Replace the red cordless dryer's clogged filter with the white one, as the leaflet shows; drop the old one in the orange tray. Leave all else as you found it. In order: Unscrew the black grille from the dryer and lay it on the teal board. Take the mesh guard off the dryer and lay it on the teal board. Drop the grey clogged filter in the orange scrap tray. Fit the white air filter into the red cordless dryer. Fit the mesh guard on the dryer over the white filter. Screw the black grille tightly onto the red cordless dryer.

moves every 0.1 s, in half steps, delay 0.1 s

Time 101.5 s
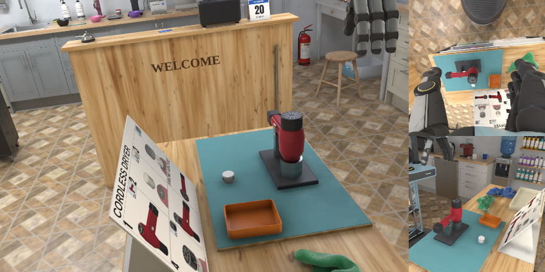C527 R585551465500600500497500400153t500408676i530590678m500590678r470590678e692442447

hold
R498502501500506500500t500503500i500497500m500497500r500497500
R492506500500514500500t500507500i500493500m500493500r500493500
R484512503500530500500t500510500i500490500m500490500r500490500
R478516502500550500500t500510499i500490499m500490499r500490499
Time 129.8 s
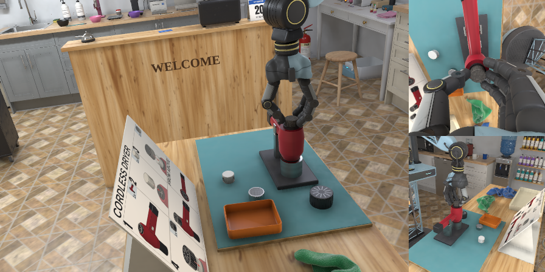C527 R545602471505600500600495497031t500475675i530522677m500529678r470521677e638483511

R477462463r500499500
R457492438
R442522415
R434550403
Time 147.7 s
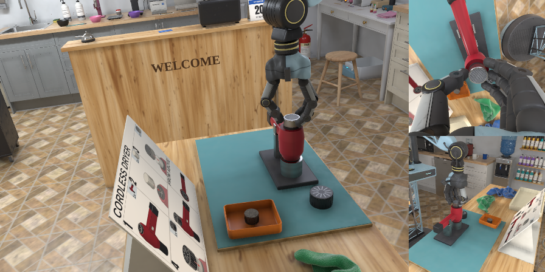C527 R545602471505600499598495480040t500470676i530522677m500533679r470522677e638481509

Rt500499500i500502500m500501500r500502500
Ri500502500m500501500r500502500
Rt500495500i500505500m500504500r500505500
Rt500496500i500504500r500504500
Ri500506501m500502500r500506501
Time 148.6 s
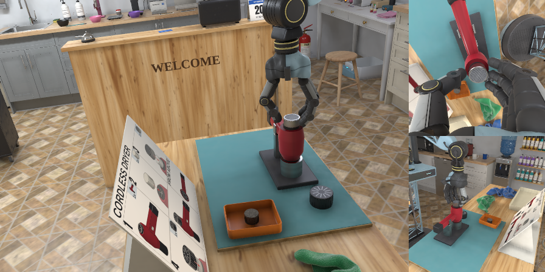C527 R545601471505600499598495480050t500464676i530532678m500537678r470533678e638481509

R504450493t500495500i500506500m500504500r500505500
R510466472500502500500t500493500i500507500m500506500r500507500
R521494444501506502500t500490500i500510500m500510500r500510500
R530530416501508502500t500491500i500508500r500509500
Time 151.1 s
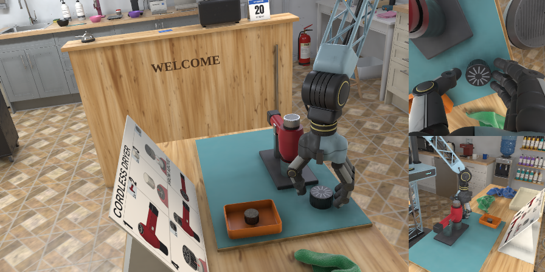C527 R557643438500600500593500463065t500455676i530543678m500543678r470543678e617489490

Rt500512500i500488500m500488500r500488500
Rt500503499i500500499m500498499r500500499
Rt500511497i500499499m500494498r500499499
Rt500519494i500496498m500488497r500496498
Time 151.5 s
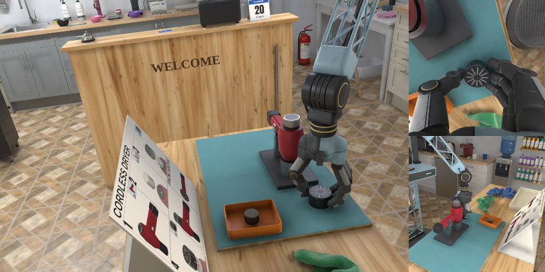C527 R557643438500600500593500463052t500462676i530531678m500537679r470532678e616489490

R500498500t500520494i500493499m500486497r500493499
R500482500t500520494i500491499m500480496r500491499
R500460500500498500500t500519495i500493499m500476495r500492499
R501428502500492500500i500494499m500474494r500491498
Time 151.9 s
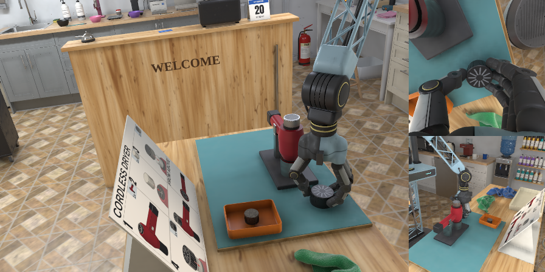C527 R557642438500600500593500463050t500468674i530526676m500541679r470529677e617488490

R498402507500484500500t500520494i500496499e552460522
R494384514500476500500e563460529
R492380523499470498500
R487380533499466498500
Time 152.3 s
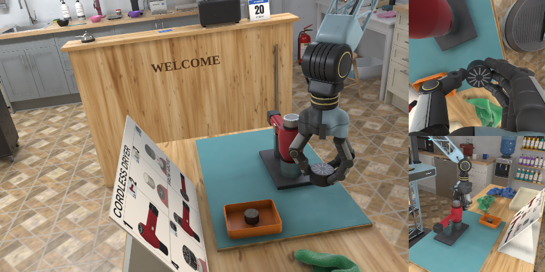C527 R557623439499600500596501473050t500467675i530524676m500540679r470528677e628480494

R481384547499466498500
R472398569500468500500
R467418585500468500500
R461446595499466498500
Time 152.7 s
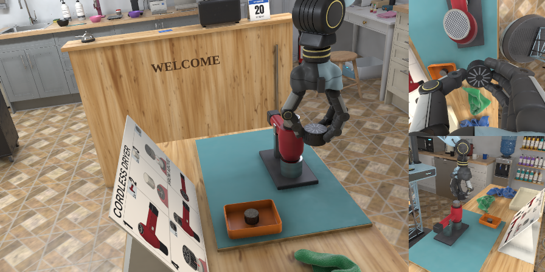C527 R553599449500600500600500497050t500467675i530524676m500540679r470528677e640474501

R460472597499468498500
R467494580500476500500
R480504554500484500500e499526534
R491504526e497516518
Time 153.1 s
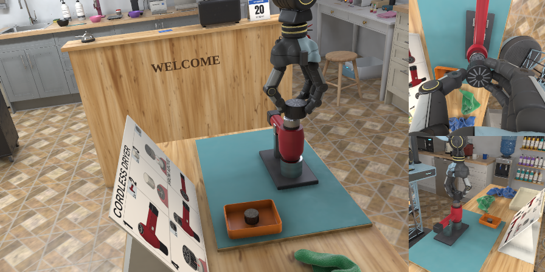C527 R546592466500600500598500517050t500467675i530524676m500540679r470528677e644479511

Re497504505
R500500500502500501500
hold
hold
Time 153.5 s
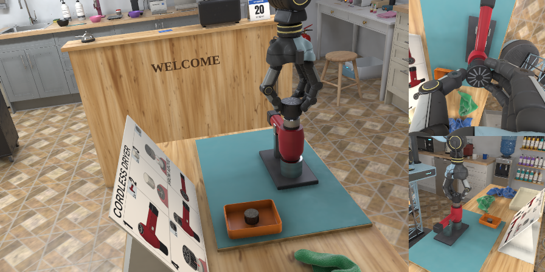C527 R544592471500600500597500522050t500467675i530524676m500540679r470528677e643480513

R500502500
R500506500499500498500
R500508500
R500510500499500498500
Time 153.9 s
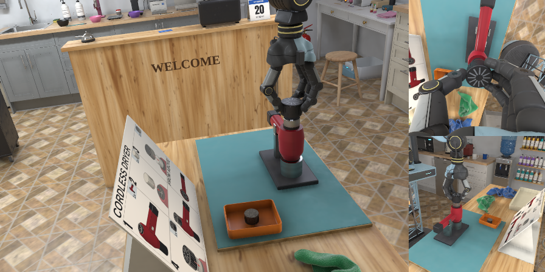C527 R545593471500600500597500522050t500467675i530524676m500540679r470528677e643480513

R502510499
R501512498
R500512500
R500512500
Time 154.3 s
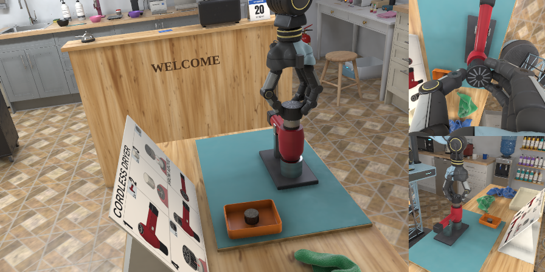C527 R545595471501600500597499522050t500467675i530524676m500540679r470528677e642482513

R500512500
R500512500
R500510500
R501510502
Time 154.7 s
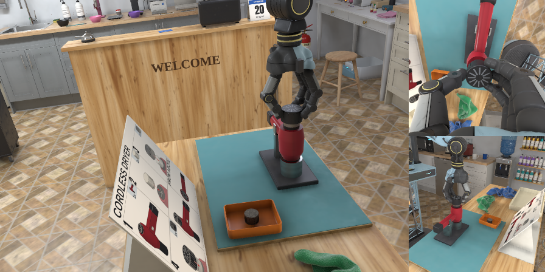C527 R545598471501600500597499522050t500467675i530524676m500540679r470528677e641483514

R500512500
R500512500
R500512500
R502510499
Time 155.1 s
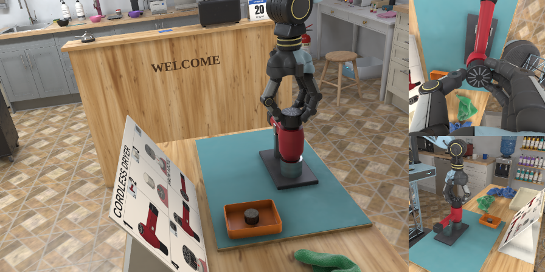C527 R545600471501600500597499522050t500467675i530524676m500540679r470528677e640484514

R500510500
R500506500
R500500500t500520494i500499500
hold
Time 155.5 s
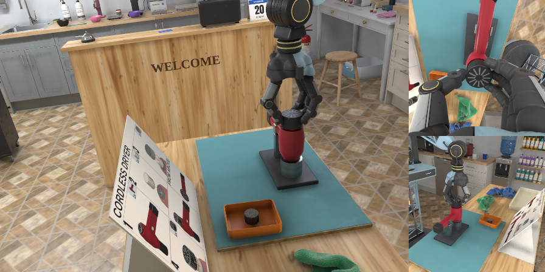C527 R545601471502600500597498522050t500467675i530523676m500540678r470527676e639484514

hold
hold
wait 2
R499500502500516500500
R499500502501534502500
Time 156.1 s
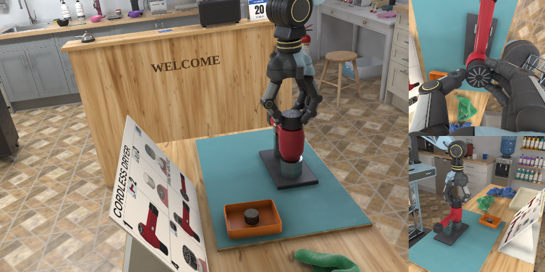C527 R545601471502600500598498522050t500467675i530524676m500540678r470527676e639484514

R499500502502552501500
R501500502502568501500
R501500502501584502500
R501500504501594502500
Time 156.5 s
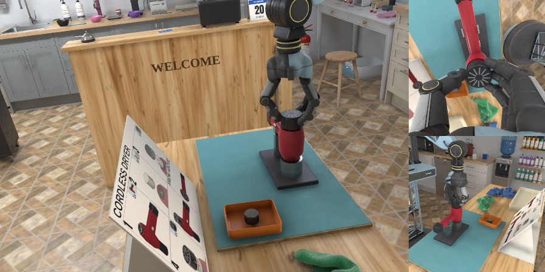C527 R545601471502600500598498479050t500467675i530524676m500540678r470527676e639480509

R501500504502600501500
R501500502502600501500e500472456
R502500501502600501500
R503500503502600501500
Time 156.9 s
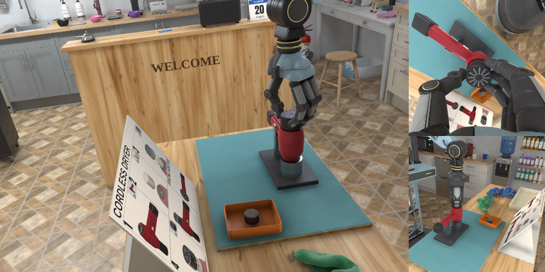C527 R545601471502600499560498420050t500467675i530524676m500540678r470527676e639474500

R502500501504598501500
R502500501504598501500
R502500501504598501500
R502502501504598501500
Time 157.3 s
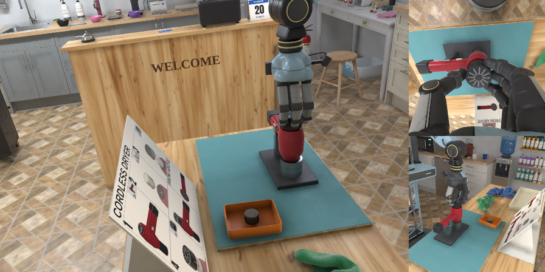C527 R546602472501600499491499400050t500467675i530524676m500540678r470527676e639469490

R502500499504596499500
R502500499504594499500e494488460
R502502499504594499500
R502502499506596498500
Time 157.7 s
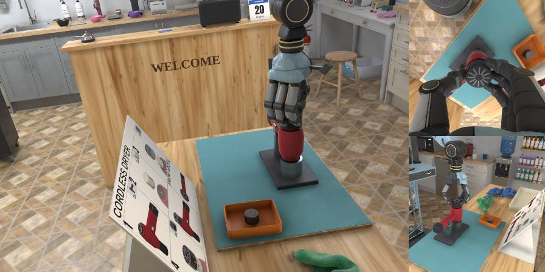C527 R546602471501600499429500430050t500467675i530523676m500540678r470527676e639465481

R502502499504596499500
R502502499504594499500
R502502501503594497500
R500502500503594497500
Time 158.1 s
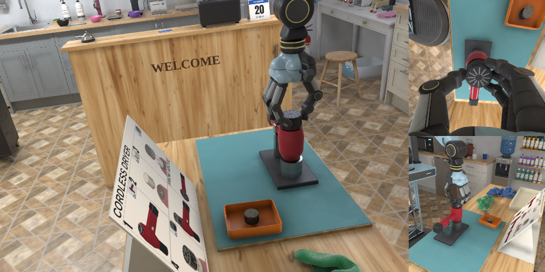C527 R546602470500600500400500492050t500467675i530523676m500540678r470527676e638463472

R500502500501594498500e493500469
R500502500502596499500
R501502502502596499500
R500502500501594498500
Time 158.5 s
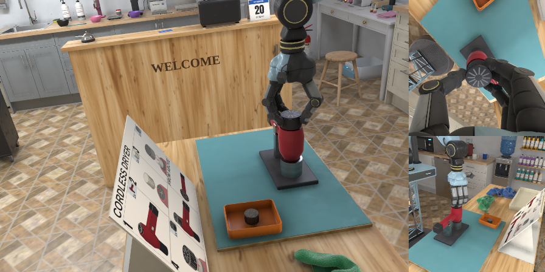C527 R546602470500600500419500558050t500467675i530523676m500539678r470527676e637462465

R498504501501594498500
R498504501501594498500
R498504501502594499500e490502472
R496504501502596499500
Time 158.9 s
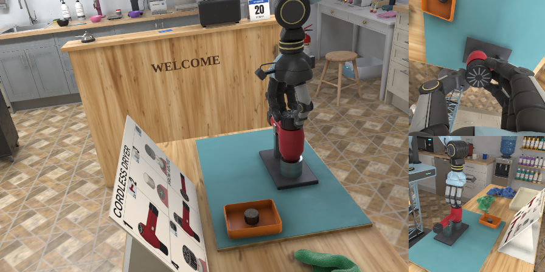C527 R545602470501600500475500597050t500467675i530523676m500539678r470527676e636462457

R497502503502596499500
R497502503502594499500
R499502502502594499500
R499502502502586499500t500510498m500487498r500497499
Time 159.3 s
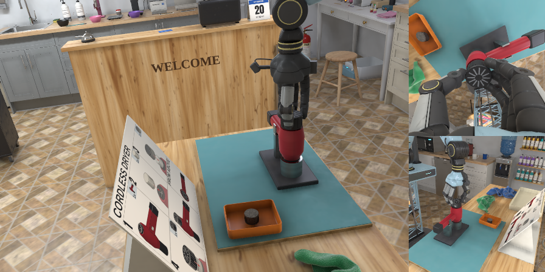C527 R545602470501600500543499590050t500467675i530523676m500539678r470527676e634463451

R499502502502572499500t500499500i500499500m500499500r500499500
R499502502500548500500i500501500m500501500r500501500
R501502502500522500500
Rt500500499i500502500m500501500r500502500
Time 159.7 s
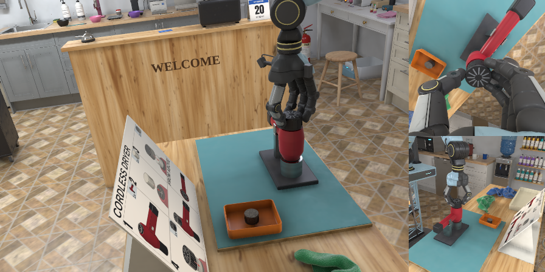C527 R544602470501600500579499562054t500464676i530523676m500541678r470527676e632464445

Ri500502500m500501500
Rt500496500i500507500m500505500r500506500
Rt500491501i500516502m500508500r500515501
Rt500486501i500518502m500509500r500519501
Rt500491500r500512501
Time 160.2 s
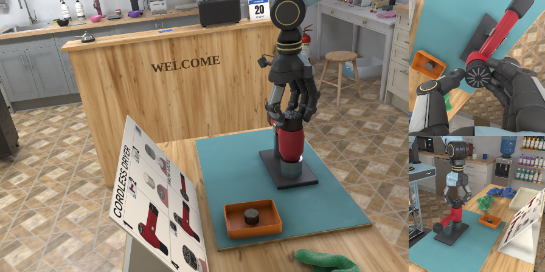C527 R545602470501600500579499561062t500461675i530531676m500545678r470534677e632464445

Ri500507501m500502500
Rt500499500m500499500
R500500500500492500500i500502500m500498499
R500500500500482500500m500497499
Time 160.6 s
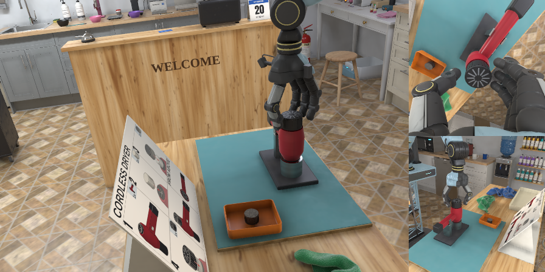C527 R545602470501600500579499562075t500452676i530544678m500550678r470546678e632464445

R502498499500462500500m500497500
R501498498498442501500m500497500e508496527
R501500498498422501500
R502500501498412499500
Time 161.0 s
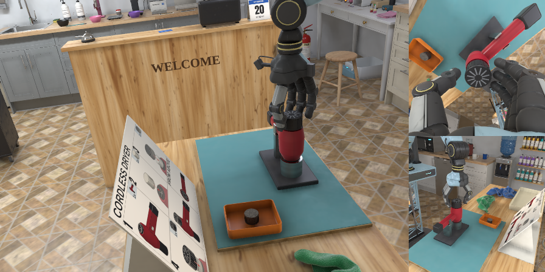C527 R545602470501600500560499580072t500452676i530545678m500547678r470546678e633463448

R504500499498408499500
R504500499498406501500
R504500501498406501500
R502500501498406501500
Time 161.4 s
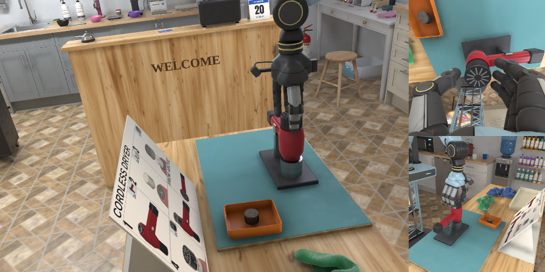C527 R545602470501600500497500600071t500452676i530545678m500546678r470546678e635463454

R502500501498406499500
R502500501498408499500e507502540
R502500501498408501500
R503500503498406501500
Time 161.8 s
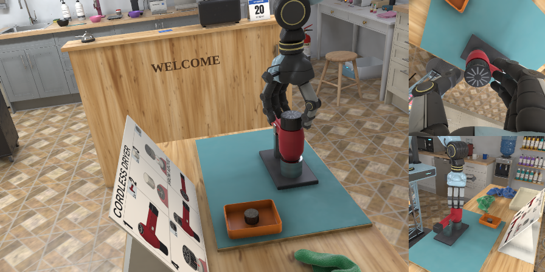C527 R546602470501600500434501576071t500452676i530545678m500546678r470546678e636463462

R501498502498406501500
R501500502499406498500
R501500504499406498500
R501500502498406499500
